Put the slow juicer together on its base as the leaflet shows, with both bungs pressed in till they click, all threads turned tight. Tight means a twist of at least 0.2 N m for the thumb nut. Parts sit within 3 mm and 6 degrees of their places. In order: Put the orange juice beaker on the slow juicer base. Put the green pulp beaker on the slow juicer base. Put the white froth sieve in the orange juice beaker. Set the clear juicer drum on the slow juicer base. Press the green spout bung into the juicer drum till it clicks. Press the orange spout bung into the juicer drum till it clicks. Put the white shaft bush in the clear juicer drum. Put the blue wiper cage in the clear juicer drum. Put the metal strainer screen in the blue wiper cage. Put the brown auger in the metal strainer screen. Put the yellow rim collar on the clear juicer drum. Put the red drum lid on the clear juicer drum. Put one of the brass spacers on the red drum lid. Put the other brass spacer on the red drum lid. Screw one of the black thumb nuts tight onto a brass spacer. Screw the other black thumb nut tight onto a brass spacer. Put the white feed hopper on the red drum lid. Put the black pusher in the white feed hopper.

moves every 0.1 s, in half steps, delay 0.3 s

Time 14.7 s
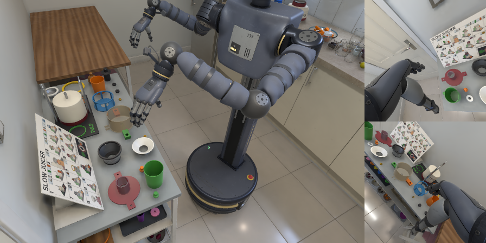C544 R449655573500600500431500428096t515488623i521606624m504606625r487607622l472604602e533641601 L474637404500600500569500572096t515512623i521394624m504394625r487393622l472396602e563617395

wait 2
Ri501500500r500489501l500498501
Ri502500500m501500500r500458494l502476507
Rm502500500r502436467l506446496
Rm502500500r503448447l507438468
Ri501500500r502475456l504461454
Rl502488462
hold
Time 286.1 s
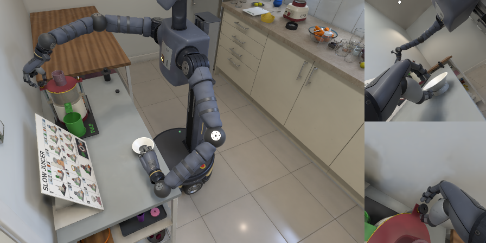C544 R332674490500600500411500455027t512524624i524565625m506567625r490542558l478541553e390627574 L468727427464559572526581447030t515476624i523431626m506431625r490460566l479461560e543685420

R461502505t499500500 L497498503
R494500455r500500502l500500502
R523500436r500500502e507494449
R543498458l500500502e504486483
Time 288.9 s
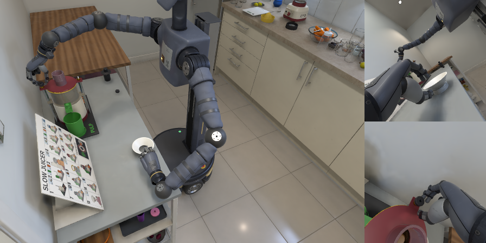C544 R327675498500600500411500455027t515526625i523568625m506568625r490540566l479540560e389629577 L468727427464559572527581447030t515476624i523431626m506431625r490460566l479461560e543685420

R545498494t510507500
R508500544t503503500
R473502572
R455504549t499500500
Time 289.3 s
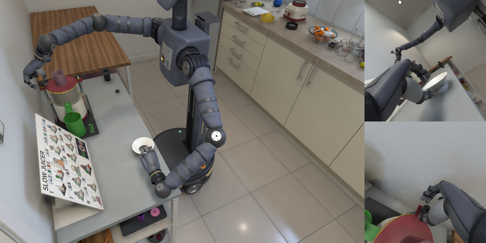C544 R332674489500600500411500455028t514524625i524567626m506568625r490540566l479540560e390627574 L468727427464559572527581448030t515476624i523431626m506431625r490460566l479461560e543685420

R460504502
R492500454
R523498436
R543498458e503490486
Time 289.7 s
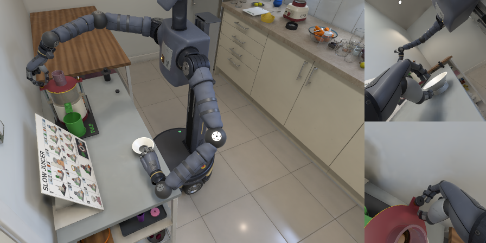C544 R327675498500600500411500455027t515526625i524568626m506568625r490540566l479540560e389629577 L468727427464559572527581447030t515476624i523431626m506431625r490460566l479461560e543685420

R544500492t510508500e499486524
R509502544t504504499e495490552
R473500572t501501500
R455502549t499500500
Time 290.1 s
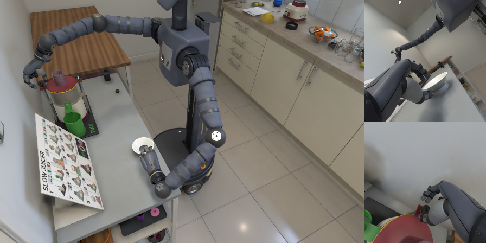C544 R332674489500600500411500455028t514524625i524567626m506568625r490540566l479540560e390627574 L468727427464559572527581447030t515476624i523431626m506431625r490460566l479461560e543685420

R461502501t499499500
R492500456
R523500436
R543498456
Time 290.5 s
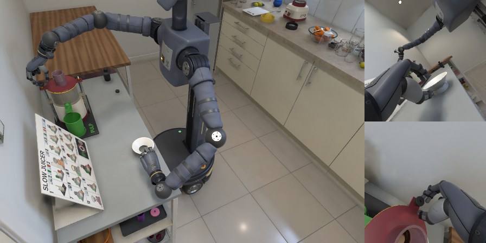C544 R327675498500600500411500455027t516526625i524568626m506568625r490540566l479540560e389628577 L468727427464559572527581447030t515476624i523431626m506431625r490460566l479461560e543685420

R545498488498498501500t509507500
R510500520500486500500t503504500e496494532
R477500529500472500500t500501500
R474500521500480500500
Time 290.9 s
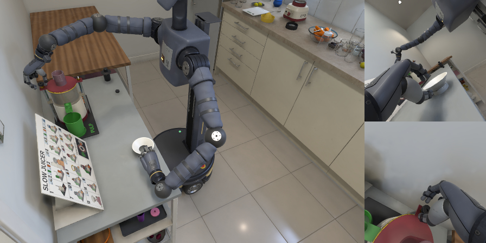C544 R332675489500600500411500455028t514524624i524567626m506568625r490540566l479540560e390628574 L468727427464559572527581447030t515476624i523431626m506431625r490460566l479461560e543685420

hold
hold
hold
hold
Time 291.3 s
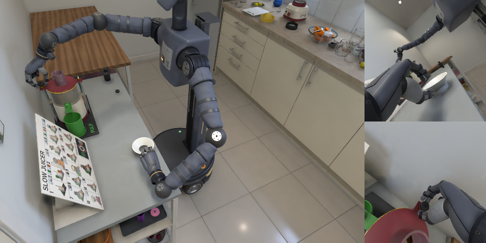C544 R330675493500600500418500443027t515526625i524567626m506568625r490540566l479540560e389628577 L468727427464559572527581447030t515476624i523431626m506431625r490460566l479461560e543685420

R499498529500506500500
R496496547500514500500
R481496527499518498500
R472498490499516498500
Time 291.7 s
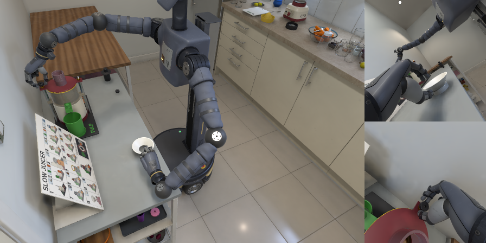C544 R330675493500600500417500444027t515526624i524567626m506568625r490540566l479540560e389628579 L468727427464559572527581447030t515476624i523431626m506431625r490460566l479461560e543685420

R494500453500510500500
R523502436
R543500458e504486483
R545500494t508507500e498484522
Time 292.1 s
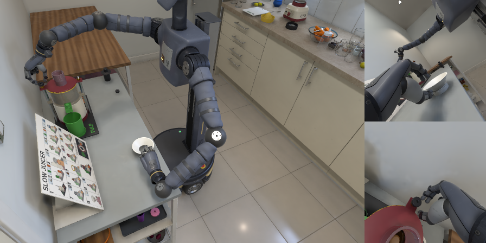C544 R326674496500600500411500454027t515526624i524567626m506567625r490540566l479540560e390628575 L468727427464559572527581447030t515476624i523431626m506431625r490460566l479461560e543685420

R508500544
R473500572t501501500
R455502549
R461502501
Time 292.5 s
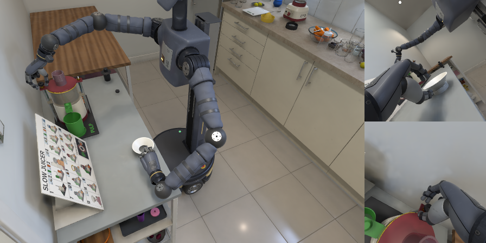C544 R334674490500600500411500454028t515526625i524567626m507570626r490540566l479540560e389626577 L468727427464559572527581448030t515476624i523431626m506431625r490460566l479461560e543685420

R494500453
R523500436t499500500
R543500458e503490486
R543500495t508507499e498484522
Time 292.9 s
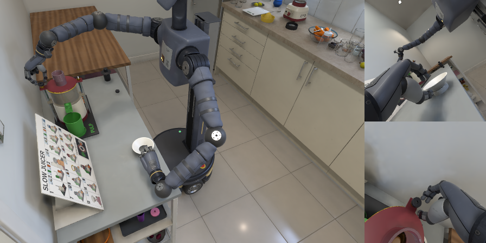C544 R326674496500600500411500455027t516526625i524568626m506568625r490540566l479540560e390628574 L468727427464559572527581447030t515476624i523431626m506431625r490460566l479461560e543685420

R508500544t503503499
R473500572t501501500
R455502549t499499500
R462504503
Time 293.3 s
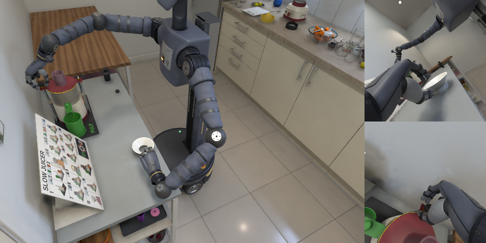C544 R333674490500600500411499454028t515526624i524567626m507570626r490540566l479540560e389626577 L468727427464559572527581448030t515476624i523431626m506431625r490460566l479461560e543685420

R492500456
R523498436
R543498458e504486483
R543500495t507507500
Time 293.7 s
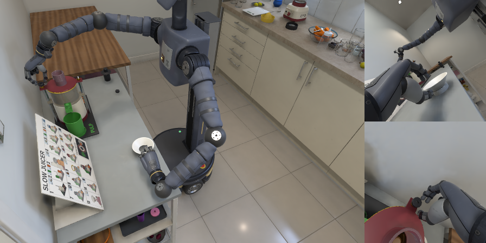C544 R326675496500600500411500455027t515526624i524567626m506568625r490540566l479540560e390628575 L468727427464559572527581447030t515476624i523431626m506431625r490460566l479461560e543685420

R508500546
R473500572t501501500
R455502549
R460502503m499496499
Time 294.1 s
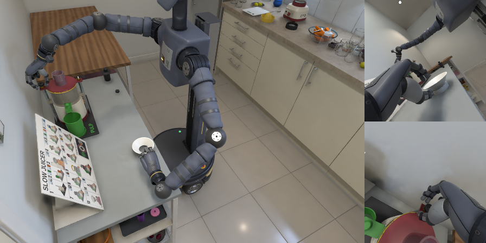C544 R334674490500600500411500454028t515526624i524567626m507570626r490540566l479540560e389626577 L468727427464559572527581448030t515476624i523431626m506431625r490460566l479461560e543685420

R492500456m500499500
R523502436
R543498456e504488483
R543500495t507507500
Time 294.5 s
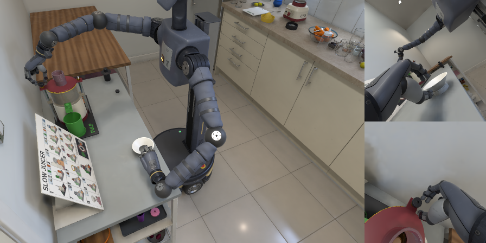C544 R326674496500600499411500455027t515526624i524568626m506567625r490540566l479540560e390628575 L468727427464559572527581447030t515476624i523431626m506431625r490460566l479461560e543685420

R508500544t502503500
R471500572t500501500
R455502549
R460502503m499496499
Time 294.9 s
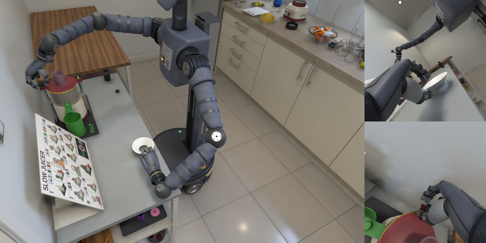C544 R334674490500600500411500454028t516526624i524567626m507570626r490540566l479540560e389626577 L468727427464559572527581448030t515476624i523431626m506431625r490460566l479461560e543685420

R492500456m500499500
R523500436e507496449
R543500456m500501500e504488483
R544500492t509506500e498488522
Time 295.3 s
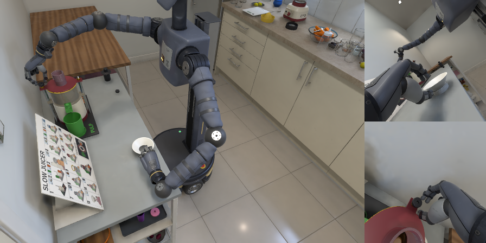C544 R326675496500600500411500455026t515527624i524568626m506567625r490540566l479540560e390628575 L468727427464559572527581447030t515476624i523431626m506431625r490460566l479461560e543685420

R509500544e495492550 L500500500
R473500570t501501500
R456502551m499494499
R458502509t499500500m499493498
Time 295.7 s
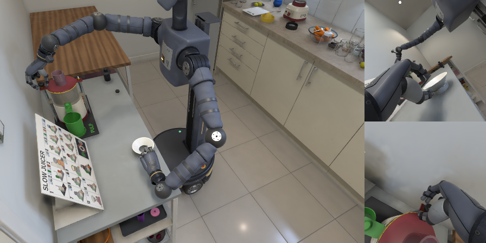C544 R334675490500600500411500454028t515526624i524567626m507571626r490540566l479540560e390626577 L468728427464559572527581448030t515476624i523431626m506431625r490460566l479461560e543685420

R490500461m500498499 L497500503
R522500437 L499502498
R543500456
R547498489t511504500m500501501
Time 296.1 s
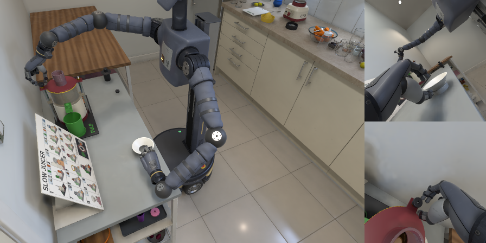C544 R326675496500600499411500455026t515526624i524568626m506567625r490540566l479540560e390628575 L468727427464559572527581447030t515476624i523431626m506431625r490460566l479461560e543685420

R512498539e496488547 L504500498
R474500569t501501500e496492554
R455504553e498502520 L499498503
R456504509m499493498e500512474
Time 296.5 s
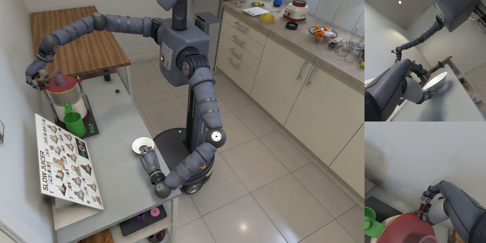C544 R333674490500600500411499454028t515526624i524567626m507570626r490540566l479540560e390626577 L468727427464559572527581448030t515476624i523431626m506431625r490460566l479461560e543685420

R488500461m500498499e505504448 L497498503
R522500439e506498452
R544498456m500501500
R546500485498498501500t509506500
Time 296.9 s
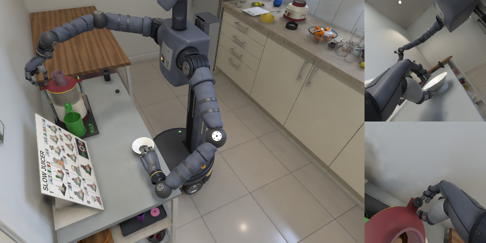C544 R326675496500600499411500455026t515526624i524568626m506567625r490540566l479540560e390627575 L468727427464559572527581447030t515476624i523431626m506431625r490460566l479461560e543685420

R511502515500486500500t504503500 L502500499
R478500526500472500500t501501500
R475500523499480498500 L498500501
L498500501
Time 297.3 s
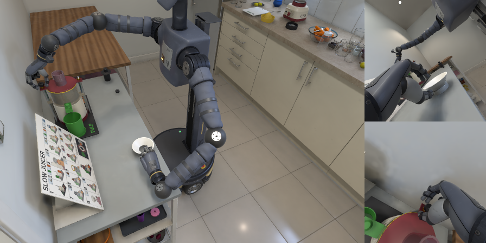C544 R334675489500600500412500453027t515526625i524567626m506568625r490540566l479540560e390627575 L468727427464559572526581448030t515476624i523431626m506431625r490460566l479461560e543685420

R500498500500498500500
Rt499500500
hold
Rt499505500i500495500m500496500
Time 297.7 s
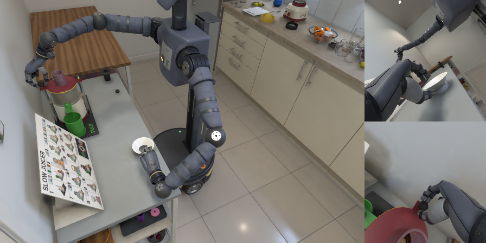C544 R330675493500600500418500443027t516526625i524567626m506568625r490540566l479540560e389628577 L468727427464559572527581447030t515476624i523431626m506431625r490460566l479461560e543685420

R500500500t500506500i500494500m500495500
Rt500501500i500494500m500495500
Rt500503499i500499500m500499500
Rt501514496i499494498m500495498r500500499l500500499
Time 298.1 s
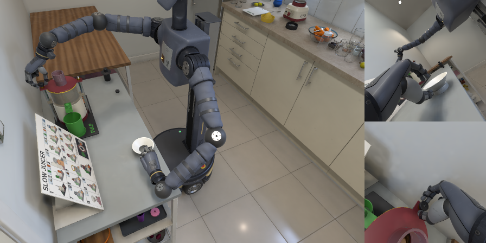C544 R330675493500600500418500442023t515527625i524565626m506566625r490540566l479540560e389628577 L468727427464559572527581447030t515476624i523431626m506431625r490460566l479461560e543685420

Rt503527491i498488496m500490495r500500497l500500497
R500500500500504500500t504535486i498484494m499485493
R499500498500524500500r500500497
R497498499500544500500t502530488i498486494m499487494r500500497l501501498
R497498499501552502500t503532486i497485494m500485493l501501498e507482471
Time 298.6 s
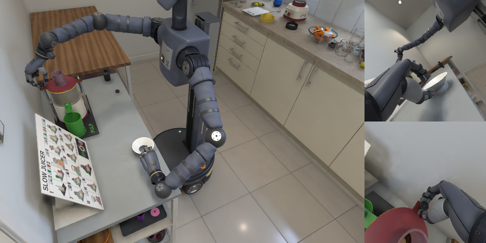C544 R330675493500600500418500443019t516530624i524562626m506564625r490540564l479540558e389628577 L468727427464559572527581447030t515476624i523431626m506431625r490460566l479461560e543685420

R496498502501554502500t505529488i497488495m500486494r500500497l501501498
R496498502500554500500t508531487m499485493r500500497l500500498
R496498502500554500500t510532487i497488496m498483493l500500498
R497498503500554500500r500501498l500500498e515492446
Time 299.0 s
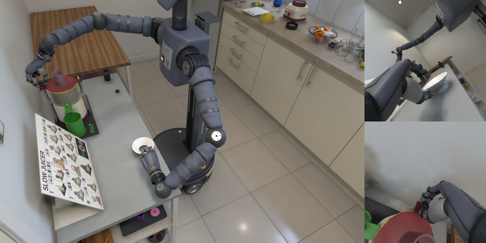C544 R330675492500600500404500471016t511531624i524559624m507564625r490540561l479540555e390625571 L468727427464559572527581447030t515476624i523431626m506431625r490460566l479461560e543685420

R497498503500556500500t512532486m499483492l500501498
R498498505500556500500
R498500505502554499500t513532486m500482492r499501499
R498498505502554499500
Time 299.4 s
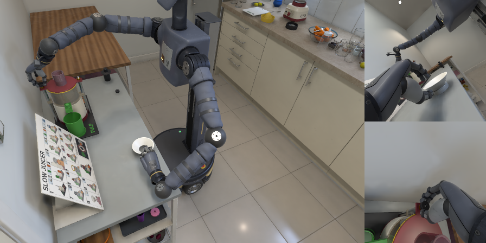C544 R330675492500600499401500511016t510531624i524559625m506565625r490540558l479541553e394625560 L468727427464559572527581447030t515476624i523431626m506431625r490460566l479461560e543685420

R498498505500552500500
R500500504500534500500t514532486r500501499l500500499
hold
hold
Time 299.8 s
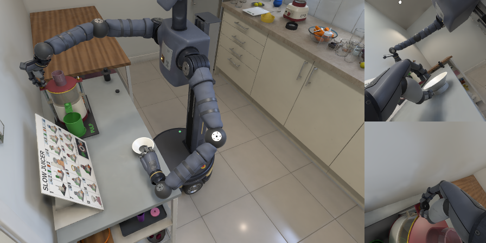C544 R329675492500600499413500549016t510531624i524558625m508565625r490541557l478541552e401628543 L468727427464559572527581447030t515476624i523431626m506431625r490460566l479461560e543685420

Rt516532486m497481491r500501499
R501498502500500500500
hold
hold
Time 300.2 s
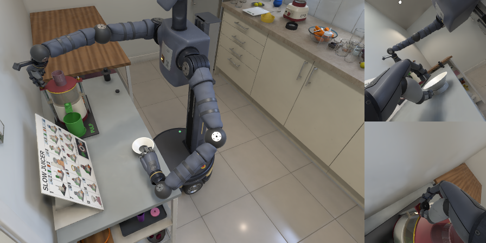C544 R329675492500600499418500557016t510531624i524558625m508565625r490542556l478541551e403629540 L468727427464559572527581447030t515476624i523431626m506431625r490460566l479461560e543685420

hold
R501498502500500500500
hold
hold
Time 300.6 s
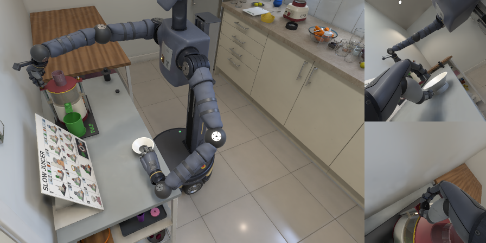C544 R329675492500600499418500557016t513531624i524558625m505565625r490543556l478541551e403629540 L468727427464559572527581447030t515476624i523431626m506431625r490460566l479461560e543685420

Rt514532485
Rt513531487m500482492
R502498504500494500500t507515495i499495498m500491496
R502498506500482500500t499500500i500501500m499500500
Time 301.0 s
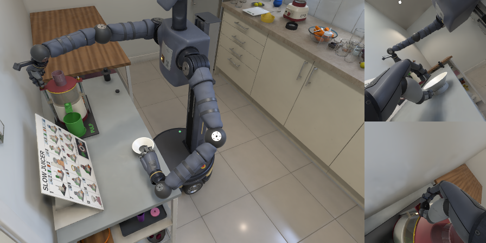C544 R329675492500600499417500556016t513531624i524558625m505565625r490543556l478541551e403629540 L468727427464559572527581447030t515476624i523431626m506431625r490460566l479461560e543685420

R503498507500474500500t499498500i500501500m499502500
R502498506500470500500t499497500i500502500m499503500
R503500503500454500500t499497500i500503500m500504500
R503500501499432498500t499494500i500508500m500506500r500498502l500499502
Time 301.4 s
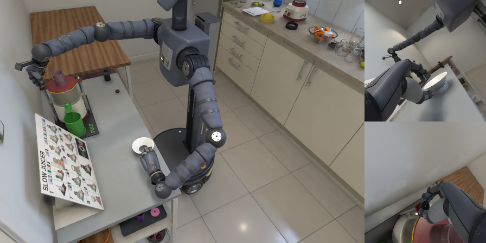C544 R329675492500600500412500548018t514530624i524560625m505566625r490543556l478541551e398627548 L468727427464559572527581448030t515476624i523431626m506431625r490460566l479461560e543685420

R503500501499418498500t500495500i499509500m501502500r500499503l500499503e473490591
R503500501500414500500t501497500m501500500r500498507l501498506
R504500500500414500500i500503500l500500504
R504500498499414498500t501501500l501500502
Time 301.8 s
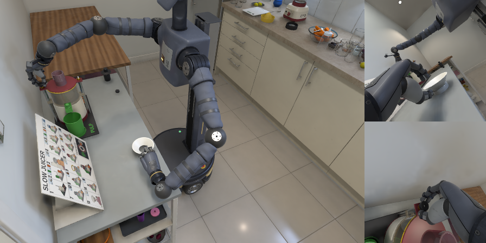C544 R329675493500600500400500509029t513525624i524566625m505571625r490542557l478541552e392625565 L468727427464559572527581447030t515476624i523431626m506431625r490460566l479461560e543685420

R499500498498436501500i500499500r500500502l500500502
R497500499498470501500r500500502
Rr500500502
Rr500500502l500500502
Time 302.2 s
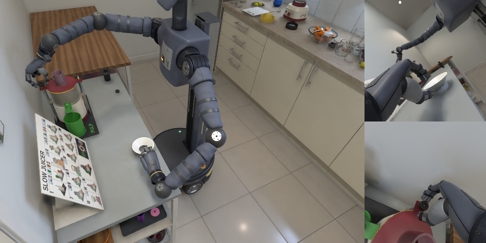C544 R330675493500600500414500449032t514523624i524570625m506570625r490540563l478540556e389629577 L468727427464559572527581447030t515476624i523431626m506431625r490460566l479461560e543685420

Rr500500502
Rl501500501
Rt501505500i500496500m500495500l501499501
hold
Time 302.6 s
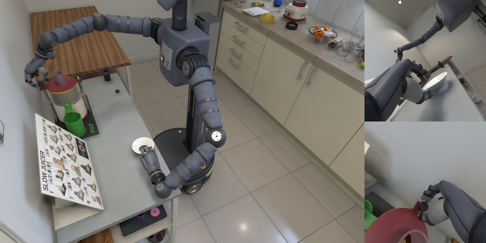C544 R330675492500600500418500443031t514524624i523570625m506570625r490540565l478540558e389629577 L468727427464559572527581447030t515476624i523431626m506431625r490460566l479461560e543685420

Rt500505500i500496500m500495500
Rt500499500i500496500m500495500
Rt500499500i500496500m500495500
Ri500496500m501500500
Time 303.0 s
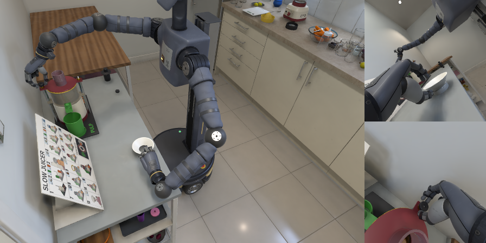C544 R330675493500600500418500443025t515527625i523566625m506566625r490540566l479539560e389629577 L468727427464559572527581447030t515476624i523431626m506431625r490460566l479461560e543685420

Ri500496500m500501499
Ri500496500
Rt500503500i500499500m500498500
Rt501513497i499495498m500493498r500500498l500501498
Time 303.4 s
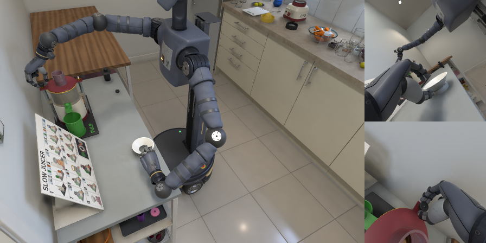C544 R330675492500600500418500443023t515526625i523562625m506564626r490540566l479539560e389629577 L468727427464559572527581447030t515476624i523431626m506431625r490460566l479461560e543685420

Rt501517495i499493497m500491497r500500497l501500497
Rt501517495i499492497
R501500502500506500500t501519494i499491497m499490496r500500497l501500497
R501500502500526500500t502522492i498490496m499489495r500500497
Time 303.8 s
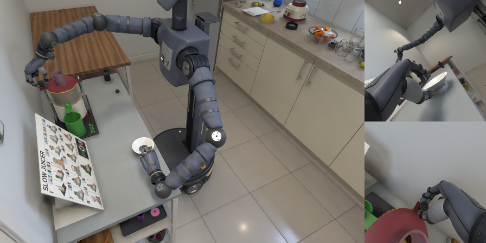C544 R330675492500600500418500443019t515528624i523561625m506563625r490540565l479539558e389629577 L468727427464559572527581447030t515476624i523431626m506431625r490460566l479461560e543685420

R500500500500544500500t502521493l500500498e506478478
R498500501500552500500r500500497l500500498
R499498503500554500500t505522493i498490497m500487495l500500498
R499498503500554500500t507525491i498490497m499485494r500501497l500501498
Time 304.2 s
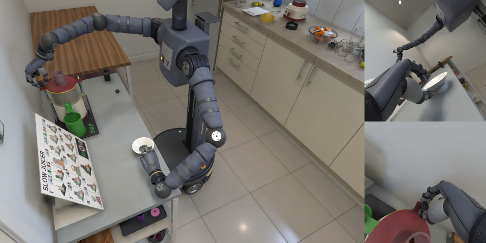C544 R330675492500600499409500459017t513530624i523560624m506564625r490540561l479539555e390627575 L468727427464559572527581447030t515476624i523431626m506431625r490460566l479461560e543685420

R497498503502554499500t510528489i498489496m499482492l500501498
R498498505502556499500t512530488r500501498
R499498507500556500500t515530488m498481491l500501499
R499498507500556500500t517530488m497480491r499501499l500501499
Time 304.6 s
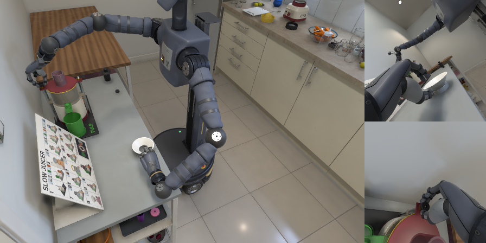C544 R330675492500600499400500497016t507530623i523557624m507565625r490541558l479540553e392625565 L468727427464559572527581448030t515476624i523431626m506431625r490460566l479461560e543685420

R499498507502556499500
R499498509502556499500t519530488m498479490r499501499l500501499
R500498506500552500500
R501498508500532500500t521530488r500501499
